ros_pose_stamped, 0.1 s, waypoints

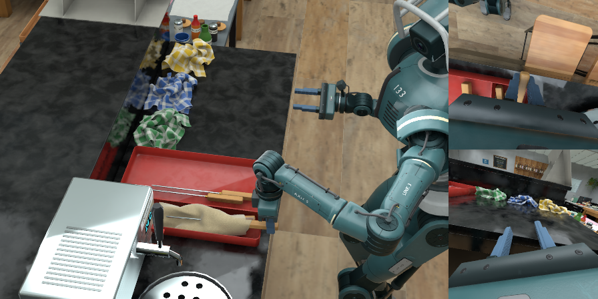R 393 -189 32, 100 1 -2, 2 -91 42, 47. L 418 393 60, -9 0 -100, 2 100 0, 17. Base. Camera 372 1545 1359, 11 -73 -67, -99 -16 1
right_pose: {position: {x: 0.3932, y: -0.1887, z: 0.0317}, orientation: {x: 0.696, y: 0.156, z: 0.685, w: 0.147}}
right_gripper: {position: 0.0471}
left_pose: {position: {x: 0.4182, y: 0.3933, z: 0.0603}, orientation: {x: -0.012, y: -0.999, z: 0.000, w: 0.044}}
left_gripper: {position: 0.0173}
base: {forward: 0.0000, left: 0.0000, turn_left: 0.000}

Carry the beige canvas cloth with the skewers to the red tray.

right_pose: {position: {x: 0.3927, y: -0.1892, z: 0.0319}, orientation: {x: 0.692, y: 0.160, z: 0.687, w: 0.152}}
left_pose: {position: {x: 0.3768, y: 0.3947, z: 0.0610}, orientation: {x: -0.012, y: -0.999, z: -0.002, w: 0.042}}
left_gripper: {position: 0.0127}
base: {forward: -0.0001, left: -0.0003, turn_left: 0.000}
